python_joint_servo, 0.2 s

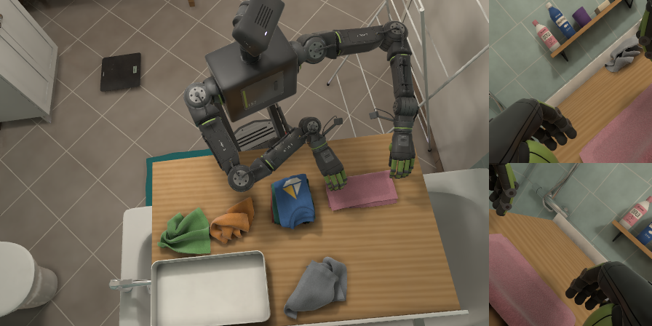R joints 73 1 -85 107 16 -104 87, 459 110 923, 35 1 -94, 93 6 35, 56, tips 15 11 124, 21 82 125, 4 82 125, -13 83 122, -28 85 109. L joints 42 78 -47 109 89 -25 -10, 520 302 929, 39 -24 -89, -76 47 -46, 45, tips 15 -17 124, 21 -77 125, 4 -77 125, -12 -77 122, -27 -79 110. Torso joints 361. Base. Camera 805 -252 2248, -38 6 -92, 41 90 -11
right.servo_j([1.276, 0.010, -1.484, 1.860, 0.281, -1.812, 1.523])
right.gripper.move(0.056)
right.move_thumb(0.015, 0.011, 0.124)
right.move_index(0.021, 0.082, 0.125)
right.move_middle(0.004, 0.082, 0.125)
right.move_ring(-0.013, 0.083, 0.122)
right.move_little(-0.028, 0.085, 0.109)
left.servo_j([0.725, 1.359, -0.818, 1.902, 1.553, -0.433, -0.177])
left.gripper.move(0.045)
left.move_thumb(0.015, -0.017, 0.124)
left.move_index(0.021, -0.077, 0.125)
left.move_middle(0.004, -0.077, 0.125)
left.move_ring(-0.012, -0.077, 0.122)
left.move_little(-0.027, -0.079, 0.110)
torso.move(0.361)
base.move(0.000, 0.000, 0.000)

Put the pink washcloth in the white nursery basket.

right.servo_j([1.298, 0.044, -1.450, 1.846, 0.361, -1.682, 1.418])
right.move_index(0.021, 0.082, 0.126)
right.move_middle(0.004, 0.083, 0.125)
right.move_ring(-0.013, 0.082, 0.122)
left.servo_j([0.737, 1.371, -0.803, 1.900, 1.609, -0.462, -0.212])
left.move_index(0.021, -0.078, 0.126)
left.move_middle(0.004, -0.077, 0.124)
left.move_ring(-0.013, -0.078, 0.121)
